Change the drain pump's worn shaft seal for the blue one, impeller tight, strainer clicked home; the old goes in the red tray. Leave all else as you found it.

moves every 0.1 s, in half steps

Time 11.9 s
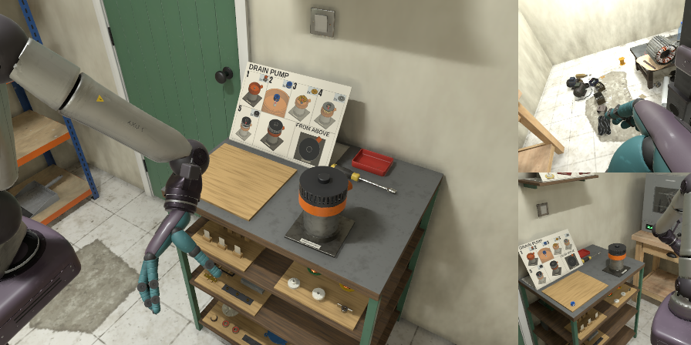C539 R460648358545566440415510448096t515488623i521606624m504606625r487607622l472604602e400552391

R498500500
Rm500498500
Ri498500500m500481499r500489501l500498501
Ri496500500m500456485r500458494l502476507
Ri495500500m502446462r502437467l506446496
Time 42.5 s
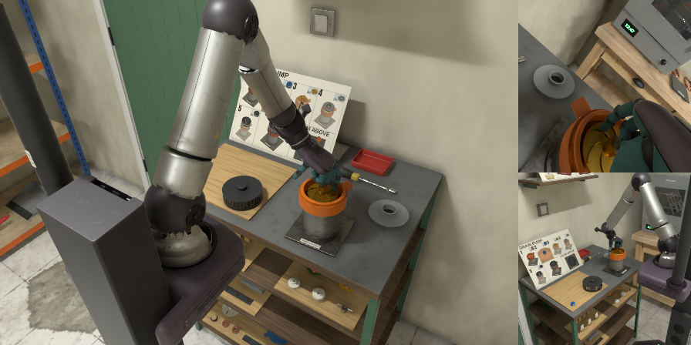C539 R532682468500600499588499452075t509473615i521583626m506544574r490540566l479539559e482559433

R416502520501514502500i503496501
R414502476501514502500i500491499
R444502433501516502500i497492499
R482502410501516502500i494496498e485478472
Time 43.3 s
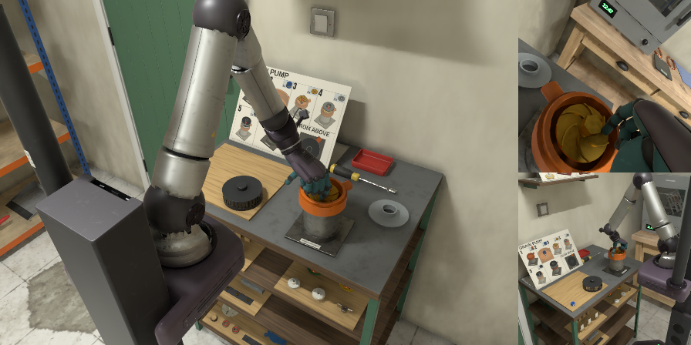C539 R527682458500600500578500438074t509473616i516580623m506544574r490540566l479539559e480557431

R549500575500514500500i506510501
R507500590500514500500i506502502
R457498579500514500500i506492502
R424498548502514499500i506489502
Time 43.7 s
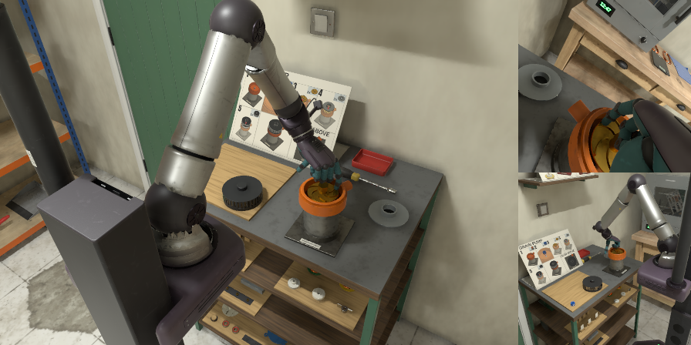C539 R532682472500600500572500431080t509472615i523591625m506544574r490540566l479539559e484563438

R412500498500514500500i503488501
R420500451501516502500
R460502417501516502500
R505502405501516502500e494478468
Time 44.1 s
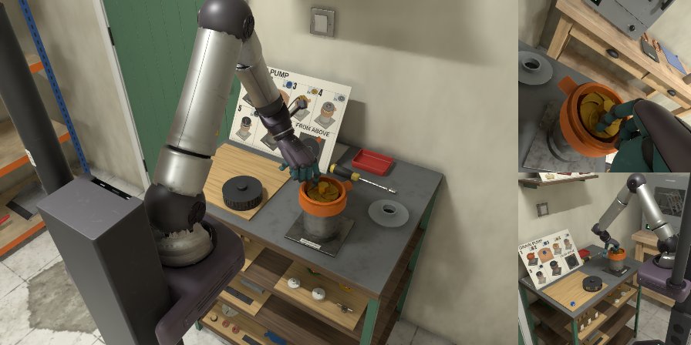C539 R519682469501600500566500425072t509473615i526576626m506544574r490540566l479539559e479560436

R555502426499516503500
R585502459498516501500
R593502510500516500500
R579502552500516500500
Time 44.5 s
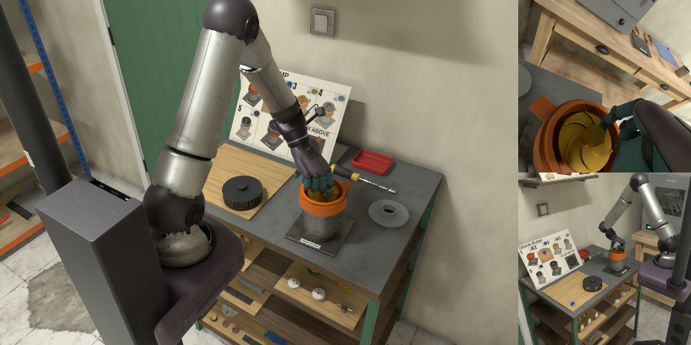C539 R530682461500600500559500419071t509473616i525575626m506544574r490540566l479539559e483561435

R534502580501516502500
R490502586500514500500
R443502564502514499500
R418502527502514499500
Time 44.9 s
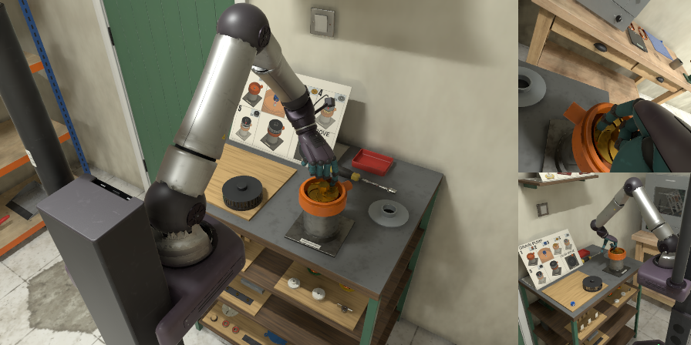C539 R533682473500600499552499415074t509473616i526581626m506544574r490540566l479539559e486567442

R415502477501514502500
R435502437501514502500e474472476
R482502410501516502500e489472467
R528502409501516502500e506482468
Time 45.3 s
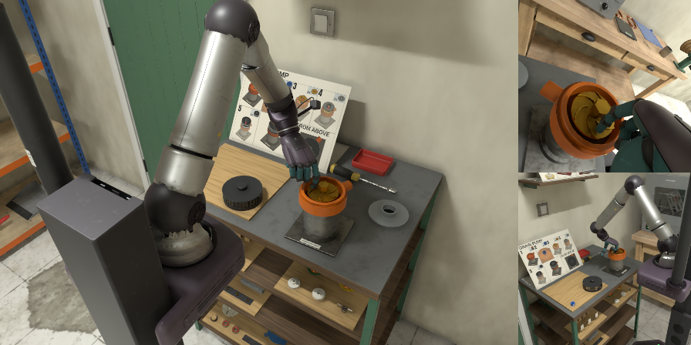C539 R521681470501600500545499411072t509472615i526576626m506544574r490540566l479539559e482563439

R570502438501516502500
R594502477501516502500
R588502528500516500500
R562504562500514500500
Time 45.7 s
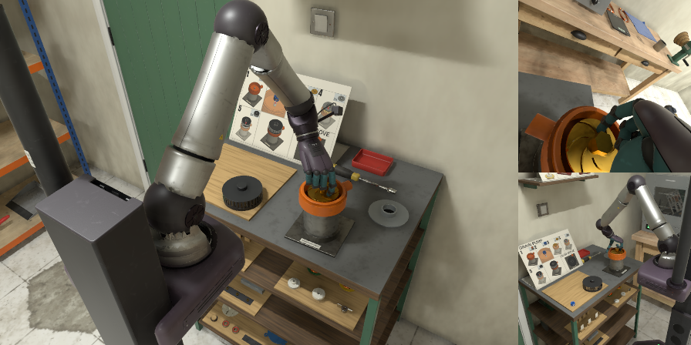C539 R533681463500600500535500406072t509473616i525577626m506544574r490540566l479539559e487565438

R521504576500514500500
R487502570500512500500
R468502551503508501500
R461502529503506501500
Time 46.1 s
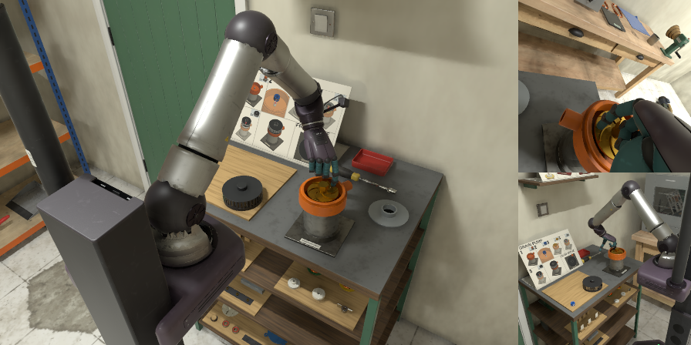C539 R534681475500600499528499404075t509473615i527582626m506544574r490540566l479539559e490572444

R468502513503504501500
R476500503
R485492498
R491478496
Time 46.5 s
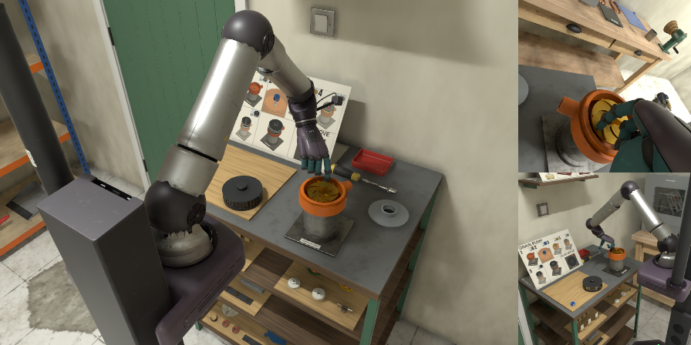C539 R530681477500600500527500404074t509473615i527580626m506544574r490540566l479539559e489571445

R495460496i500496500
R500452496i501495500
R501462497
hold
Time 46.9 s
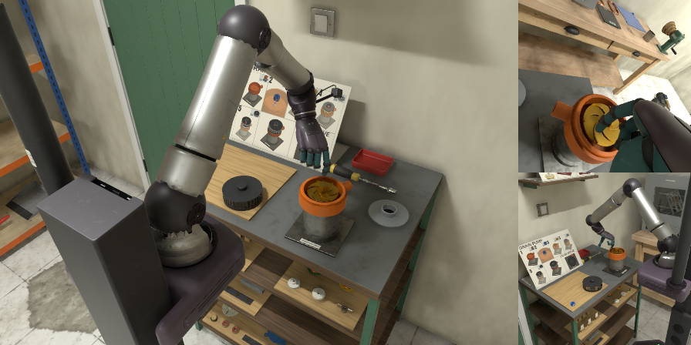C539 R530674477500600500527500404072t509473615i528575626m506544574r490540566l479539559e487568442

hold
hold
hold
R500500481504498488500t506520509i495502500e481486496
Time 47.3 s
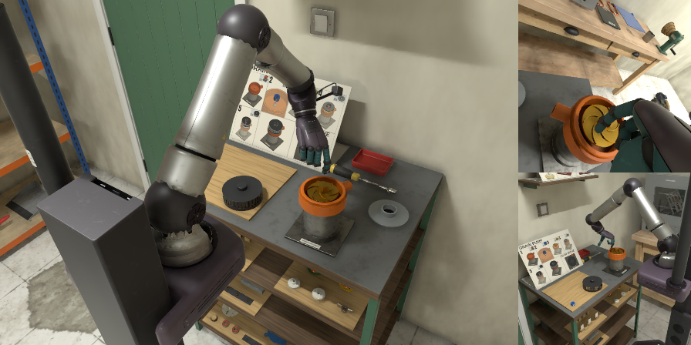C539 R530674477500600500527500404071t509473616i528575626m506544574r490540566l479539559e487568442

R502500466509496476500t506526509i487501499
R501500452511492465500
R501502448512490462500t502514501i494497499
R501502445513490461500t501511500
